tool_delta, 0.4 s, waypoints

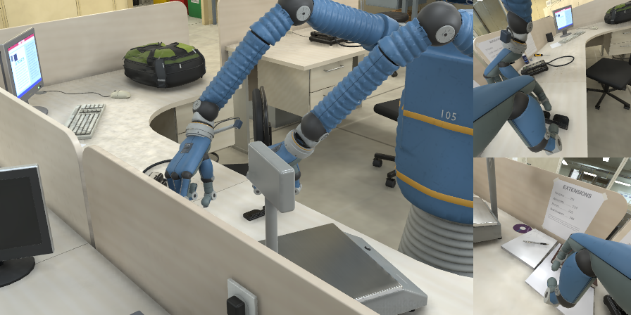R -145 870 1596, 15 97 -19, -60 -7 -80, 9, tips 30 50 176, 32 100 178, 11 70 120, -18 65 107. L 90 867 1689, 8 97 22, 95 -1 -30, 25, tips 29 -40 178, 30 -110 178, 11 -70 119, -18 -64 106. Camera 1682, -2 40 91, 100 4 0

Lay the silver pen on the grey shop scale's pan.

R544652520496482474501t500500500i499500500m500500500r500500500 L500480518495472548501t501502498i500498501m500500501r500500500
